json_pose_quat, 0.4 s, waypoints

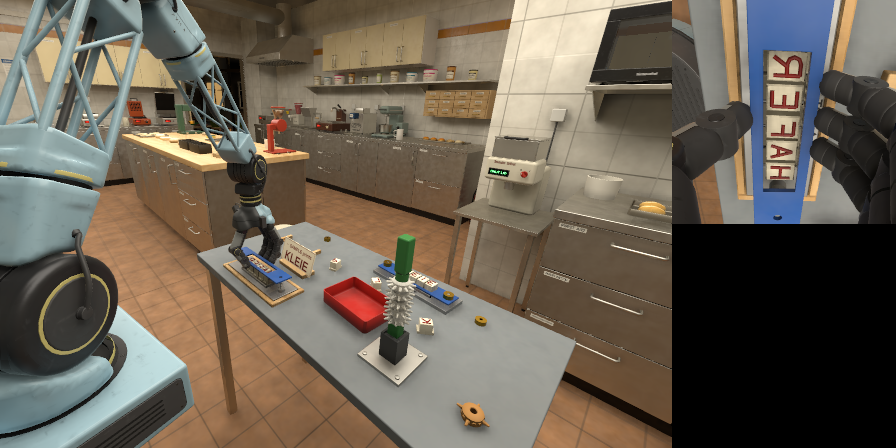R 569 209 866, 1 -1 -100, 98 -18 2, 47, tips 0 -36 176, 30 34 178, 0 34 178, -30 34 178. Camera 30 -464 1313, 76 53 -37, 58 -81 2
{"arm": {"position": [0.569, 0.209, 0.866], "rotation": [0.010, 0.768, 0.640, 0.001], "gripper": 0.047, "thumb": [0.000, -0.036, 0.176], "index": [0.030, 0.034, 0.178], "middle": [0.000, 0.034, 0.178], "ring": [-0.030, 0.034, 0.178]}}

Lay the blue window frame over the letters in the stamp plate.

{"arm": {"position": [0.570, 0.209, 0.856], "rotation": [0.013, 0.771, 0.637, 0.004], "gripper": 0.032, "thumb": [0.000, -0.021, 0.172], "index": [0.030, 0.026, 0.176], "middle": [0.000, 0.026, 0.176], "ring": [-0.030, 0.026, 0.176]}}
